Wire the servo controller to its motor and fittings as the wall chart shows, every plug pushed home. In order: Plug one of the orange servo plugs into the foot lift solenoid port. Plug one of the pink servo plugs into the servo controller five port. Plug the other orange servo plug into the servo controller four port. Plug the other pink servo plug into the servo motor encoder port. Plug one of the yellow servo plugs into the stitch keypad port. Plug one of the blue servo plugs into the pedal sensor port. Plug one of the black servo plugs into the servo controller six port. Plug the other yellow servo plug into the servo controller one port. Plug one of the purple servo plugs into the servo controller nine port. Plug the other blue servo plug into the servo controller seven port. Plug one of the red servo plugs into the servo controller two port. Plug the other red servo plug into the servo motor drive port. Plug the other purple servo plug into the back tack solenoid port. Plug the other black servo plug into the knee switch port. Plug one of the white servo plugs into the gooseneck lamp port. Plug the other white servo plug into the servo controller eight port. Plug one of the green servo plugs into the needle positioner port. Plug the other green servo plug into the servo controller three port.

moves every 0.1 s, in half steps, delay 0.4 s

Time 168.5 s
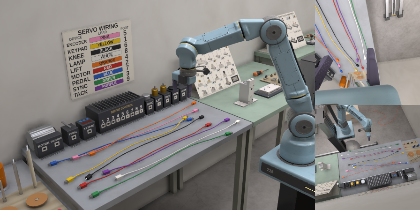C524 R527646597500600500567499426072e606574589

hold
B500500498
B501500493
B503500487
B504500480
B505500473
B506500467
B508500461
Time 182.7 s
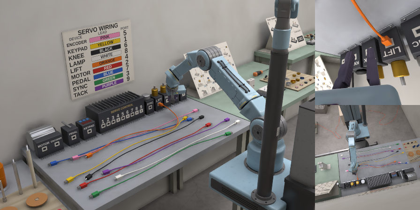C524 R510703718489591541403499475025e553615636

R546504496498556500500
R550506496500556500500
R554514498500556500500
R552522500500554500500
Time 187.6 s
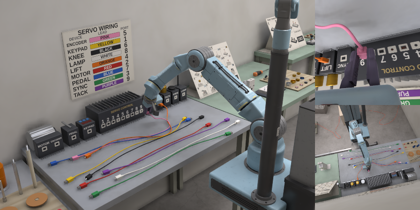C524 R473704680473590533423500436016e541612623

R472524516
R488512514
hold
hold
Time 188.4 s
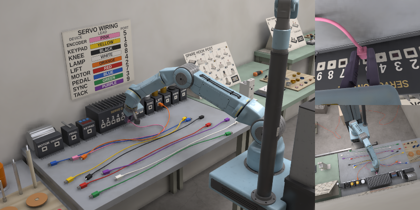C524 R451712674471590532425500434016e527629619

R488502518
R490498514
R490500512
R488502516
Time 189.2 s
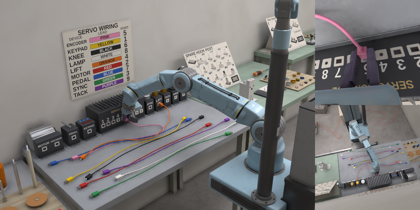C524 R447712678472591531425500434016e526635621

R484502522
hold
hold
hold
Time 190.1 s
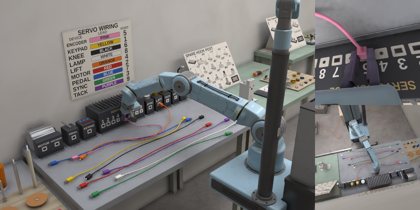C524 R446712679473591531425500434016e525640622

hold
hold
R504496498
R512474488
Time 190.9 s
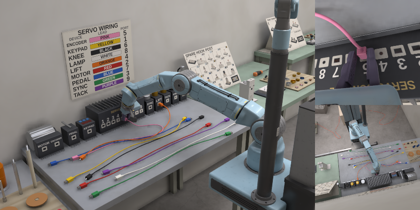C524 R446712679473591531425500434021e525638622

R516494484
R502502500
hold
hold
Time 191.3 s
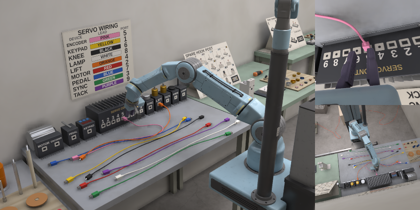C524 R454703670473591531425500434021e531620616

B500505505
B500515515
B500527527
B501538538
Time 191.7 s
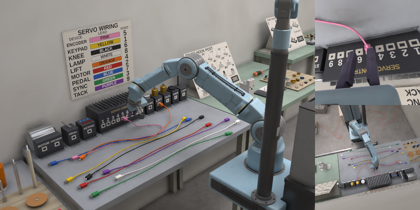C524 R456702668473591531425500434021e532617615

B502548548
B504556556
B507561560
B509562561
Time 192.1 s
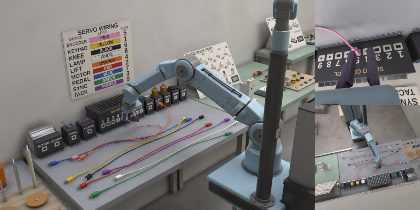C524 R447702658471591530428500431021e525617607

B512562562
B515558561
B516550553
B515542545
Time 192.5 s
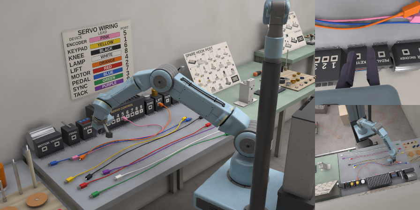C524 R414702614467591525440500420021e499617577

B513533536
B509519526
B502505512
hold
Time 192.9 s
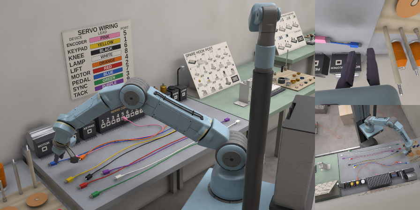C524 R384702562463591519456501410021e474617541

hold
hold
hold
hold
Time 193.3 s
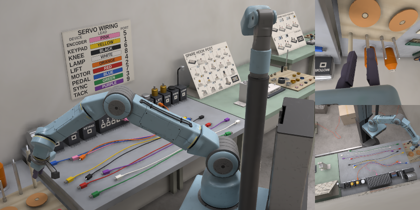C524 R373703540462591516463501407021e465617526

hold
hold
R514500524500490500500
R528500550500478500500
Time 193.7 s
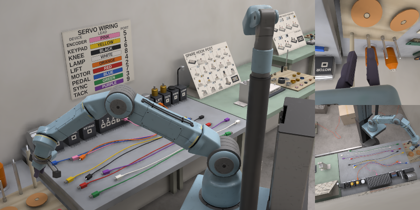C524 R374702541462591516463500407021e465617527

R540498576500466500500
R548500586500454500500
R550500590500446500500
R548500586500446500500
R548500586500444500500
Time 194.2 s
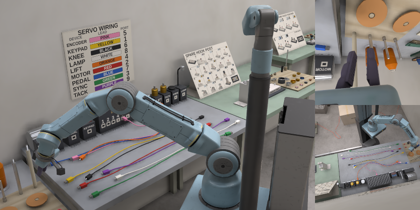C524 R377702546461591513470500405021e467615533

R548500586500442500500
R546500586500440500500
R546500584498440500500
R548500590498440500500
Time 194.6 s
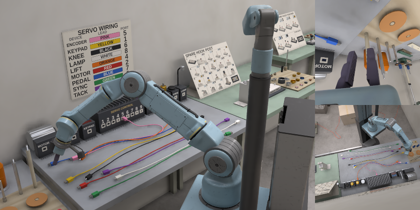C524 R387702564459591498507501400021e478613559

R550502592500442500500
R548510588500448500500
R544518584500452500500
R528530556500464500500
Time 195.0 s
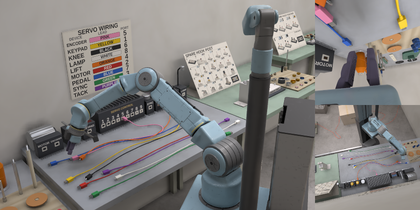C524 R398702583464591479550500413021e490621582

R510540520500478500500
R500530500500490500500
hold
hold
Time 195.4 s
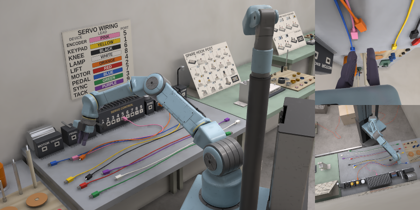C524 R408704602474591467579500439021e495633594

hold
R492530488500490500500
R488554478500482500500
R486556476
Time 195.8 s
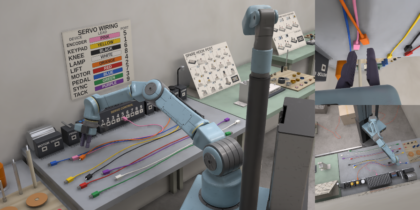C524 R410709605478591464585500448021e494639595

R492536484502496500500
R496520492
hold
hold
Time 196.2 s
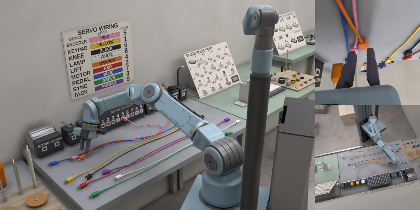C524 R408716602480591462589500454021e491643595

R500502498498500500479
hold
hold
hold
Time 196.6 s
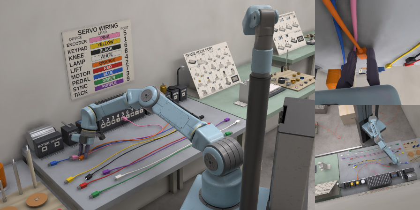C524 R407720600481591463589500455021e489646594

hold
hold
R502472500500506498500
R504442504500516498500e520458502
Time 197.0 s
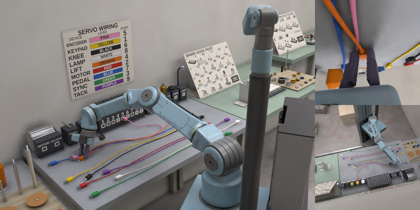C524 R407720600481591462589500455016e489646594

R514428520500536500500
R524440536500552502500
R532456548500558502500
R534476550500558500500
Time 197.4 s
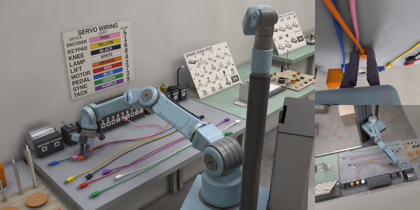C524 R407718600481591462589500454016e490645594

R534490552498558500500
R532496550500558502500
R532498550500558502500
R530498548500558500500
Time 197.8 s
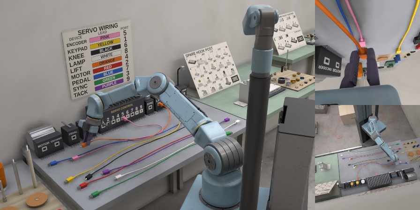C524 R412705607469591472568500426016e500631596

R530500550500558500500
R530500550500560500500
R532500550500558500500
R530498550502558500500
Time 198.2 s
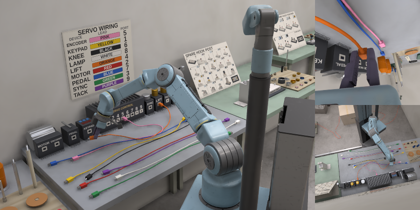C524 R419704618459590488529500404016e508622596

R532498554502560502500
R534500556500558502500
R540500564500558500500
R544500570500556500500
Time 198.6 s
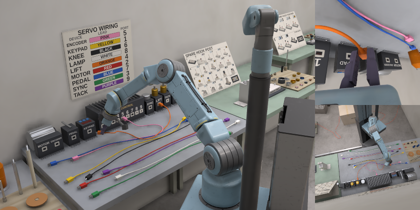C524 R426704629457590507485500401016e509615592

R552500582500544500500
R558506592500528500500
R552522586502514500500
R534534570
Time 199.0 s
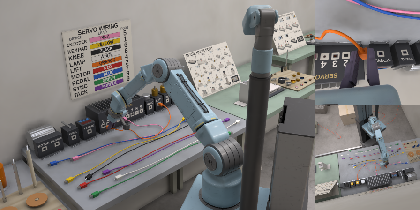C524 R434704642464590525444500417016e504611586

R506536550
R488528532
R486514514
hold
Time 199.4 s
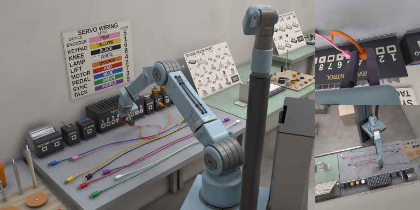C524 R445705658470590533426500433016e505616591

hold
hold
R494502508498500500500
R490504516
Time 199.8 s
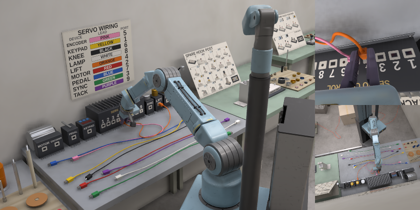C524 R445712668471590534426501433016e505624596

R488504516
R488500512
R488498512
R490500514
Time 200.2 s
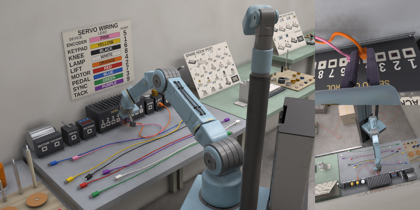C524 R445712668471590533426500433016e504625596

R486500514
R484500516502500502500
R482500518504500504500
R482500518506498504500
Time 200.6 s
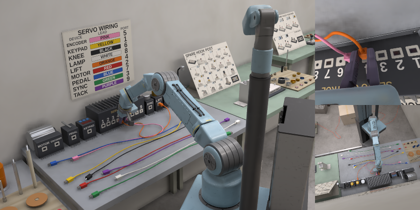C524 R443712671471590533425500433016e503630597

R482500520
hold
hold
R492500508504498502500
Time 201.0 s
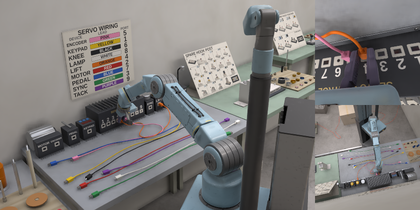C524 R441712673471590532425500434016e502633598

R500500500500500500500
R502500498
R502500498500500500510
R502500498500500500505
R502500498
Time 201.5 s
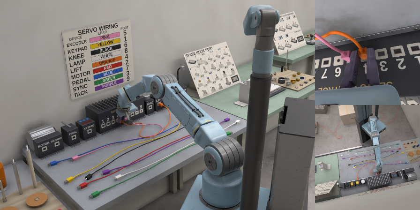C524 R441712673472590532425500434016e502632598

hold
R500496498
R504478488
R504458470500496500504
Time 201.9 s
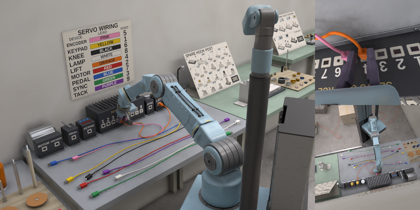C524 R441712672471590532425500434021e502632598

R488454440500480500500
R468464414500462500500
R456480404502450502500
R452492404502444502500
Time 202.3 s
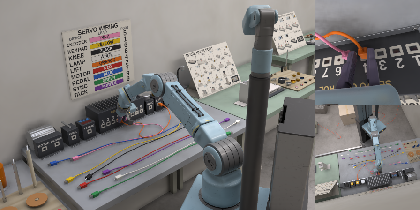C524 R442710671471590532425500434021e502629597

R450500410500444502500
R452500416500444504500e518506516
R454500418500444504500e516514520
R456502420500444502500
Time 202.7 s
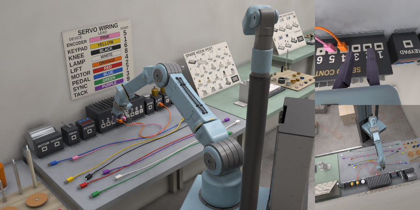C524 R436702655464590525444500417025e506617592

R454502418500442502500
R454500420498444504500
R452502416498442504500
R450508416500444502500
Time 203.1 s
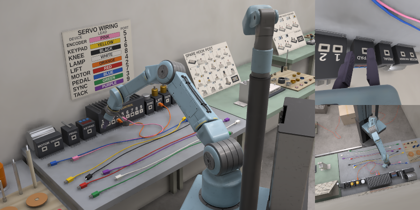C524 R425702636455589508483500401025e509617594

R448516420498452502500
R452526428498460502500
R464534452498472502500
R476534474500484502500
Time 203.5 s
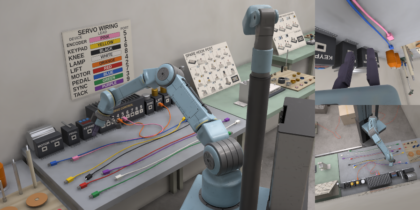C524 R416702620453588490521500402025e507623597

R486522490
R496508496500498500500
hold
hold
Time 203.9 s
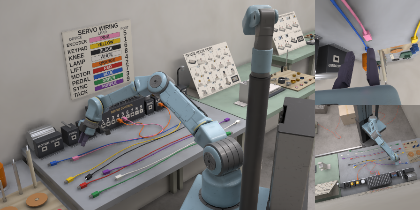C524 R405707603459587473555500416025e498632596

hold
hold
R490524490500494500496
R482548480500488500500
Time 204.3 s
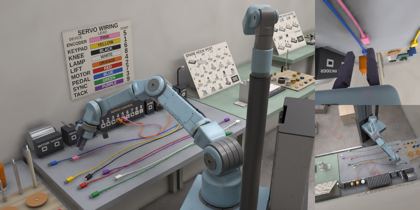C524 R403710602459587471558500418025e496635596

R480550480500490500500
R486532488
R494518492
R498508496
hold
